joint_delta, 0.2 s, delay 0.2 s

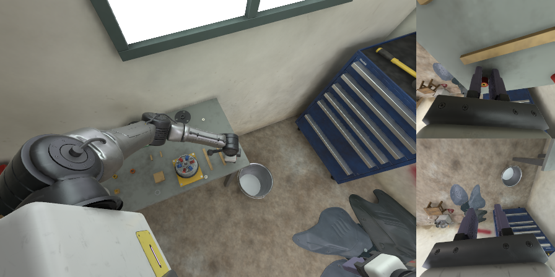R joints 98 56 -105 129 -92 80 -98, 400 -230 429, 0 0 -100, 16 99 1, 35. L joints 28 31 -63 72 44 -58 -6, 468 223 17, 10 -10 -99, 69 72 0, 17. Torso joints 572. Base. Head 54 65. Camera 195 49 898, 24 34 -91, 81 -58 0

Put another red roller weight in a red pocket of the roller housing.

L498521534541564407575498 B500500500
